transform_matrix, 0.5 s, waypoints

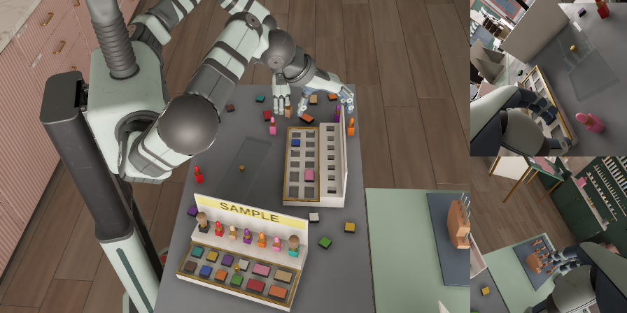R 461 -187 449, 0 0 -100, 100 0 0, 81, tips 13 -10 103, 18 89 104, 3 90 105, -11 90 102. L 452 229 107, 0 -1 -100, 18 98 -1, 33, tips 13 -16 105, 20 -62 106, 6 -62 106, -8 -34 55. Base. Camera 217 -915 1120, 4 69 -72, 98 -17 -10
right matrix: 0.000 1.000 -0.002 0.461 1.000 0.000 0.001 -0.187 0.001 -0.002 -1.000 0.449; gripper: 0.081; thumb: 0.013 -0.010 0.103; index: 0.018 0.089 0.104; middle: 0.003 0.090 0.105; ring: -0.011 0.090 0.102
left matrix: -0.984 0.178 -0.004 0.452 0.178 0.984 -0.006 0.229 0.003 -0.006 -1.000 0.107; gripper: 0.033; thumb: 0.013 -0.016 0.105; index: 0.020 -0.062 0.106; middle: 0.006 -0.062 0.106; ring: -0.008 -0.034 0.055
base: 0.000 0.000 0.000

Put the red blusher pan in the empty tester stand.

right matrix: 0.000 1.000 -0.001 0.462 1.000 0.000 0.001 -0.187 0.001 -0.001 -1.000 0.449
left matrix: -0.996 0.086 0.005 0.428 0.086 0.996 0.001 0.304 -0.005 0.001 -1.000 0.062; ring: -0.008 -0.034 0.056
